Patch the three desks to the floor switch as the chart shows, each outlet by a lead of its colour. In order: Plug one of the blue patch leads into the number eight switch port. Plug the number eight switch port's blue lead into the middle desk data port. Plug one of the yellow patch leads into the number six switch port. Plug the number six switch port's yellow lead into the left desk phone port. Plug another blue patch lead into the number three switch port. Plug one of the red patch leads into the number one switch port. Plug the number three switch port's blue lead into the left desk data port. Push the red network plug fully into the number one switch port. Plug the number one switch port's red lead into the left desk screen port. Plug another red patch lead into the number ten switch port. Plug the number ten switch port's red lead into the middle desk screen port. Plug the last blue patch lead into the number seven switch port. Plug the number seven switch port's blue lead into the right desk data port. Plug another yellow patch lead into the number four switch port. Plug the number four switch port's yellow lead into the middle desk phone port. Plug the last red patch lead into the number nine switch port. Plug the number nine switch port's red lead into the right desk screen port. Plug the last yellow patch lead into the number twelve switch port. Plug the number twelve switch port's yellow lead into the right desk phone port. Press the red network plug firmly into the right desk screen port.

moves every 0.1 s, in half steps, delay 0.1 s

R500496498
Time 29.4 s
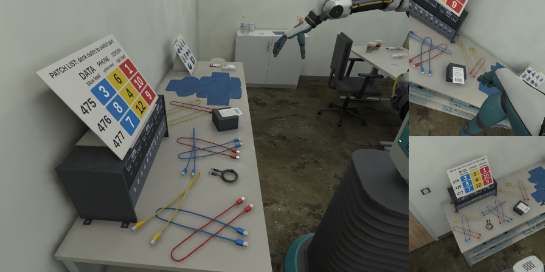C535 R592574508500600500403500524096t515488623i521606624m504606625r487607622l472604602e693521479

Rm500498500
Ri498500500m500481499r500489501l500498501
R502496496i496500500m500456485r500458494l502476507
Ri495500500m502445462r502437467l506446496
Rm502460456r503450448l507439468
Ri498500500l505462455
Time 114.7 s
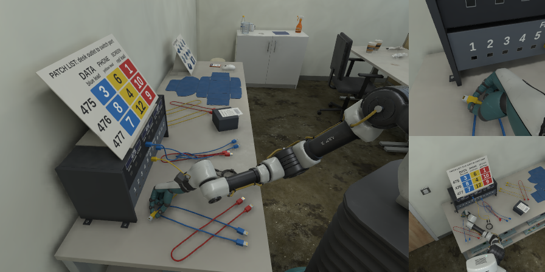C535 R458667371463576447417499556001t517535625i516559625m506544573r490540565l478540558e576635400

R502460499t500520492i503481493m500500497r500500497
R504440501500506500500t500512496i502488496m500500497r500500497l501501498
R506424505500518500500t500509497i501490497m500500497r500500497l500500498
R507420508499528498500m500500497r500500497l500500498
R507428510499534498500t501511496i502488496m500500497l500500498
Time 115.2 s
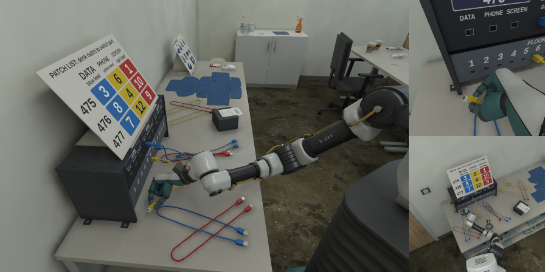C535 R459655372459577451422499563001t516536624i516560625m506544568r490540560l479540555e575634403

R508440512499536498500t501513496i502486495m500500497r500501497l500501498
R510446512500536500500t502516495i503484494m500500497l500501498
R512450513500536500500t502518494i503481493l500501498
R515450515500536500500t502520492i503479492m500501498r499501499
R517452516500538500500t503522491i504477490l500501499
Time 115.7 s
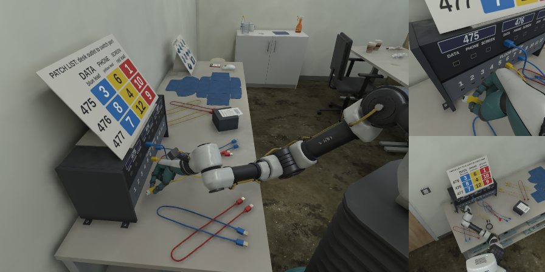C535 R460641376446577465446500584001t516536624i516560625m506544564r491541557l478541552e572634398

R515454515500536500500r499501499
R515456515500536500500r500502499
R515458515500536500500
R513458515500536500500
R511458516502536499500
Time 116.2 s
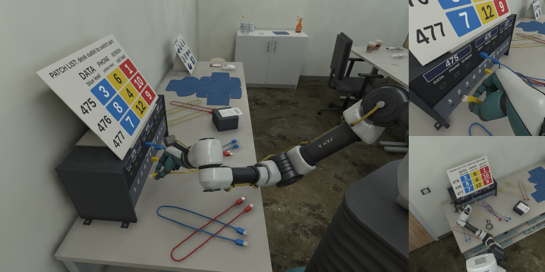C535 R463630381438577484476501597001t516536624i516559625m506545563r490543556l478542551e567633389

R507462517502538499500t502516494i503484494
R501468516500538500500t501513495i502487495
R485478515501530502500t501509497i502490497
R468494511501520502500
R462508507502510499500t501510497
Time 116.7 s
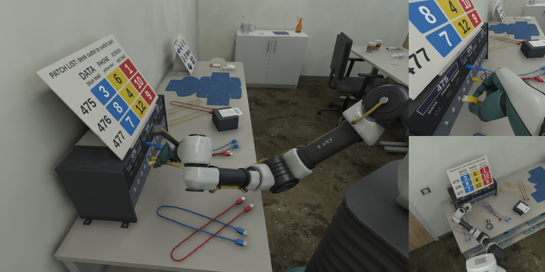C535 R462623386436576503505500600002t516536624i516560625m506545563r490543556l478542551e559628379

R470510503
R484506501500498500500
R496500499
R502498499
hold
